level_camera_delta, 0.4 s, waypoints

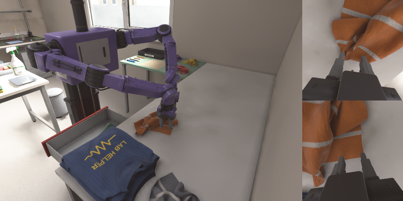R 84 594 732, 0 100 0, 94 -1 -34, 40. L 120 583 886, 0 100 0, -96 0 27, 40. Base. Camera 1416, 0 50 86, 100 0 0

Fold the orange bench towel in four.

R499530500500501500500 L501530500501500499500 B500500500
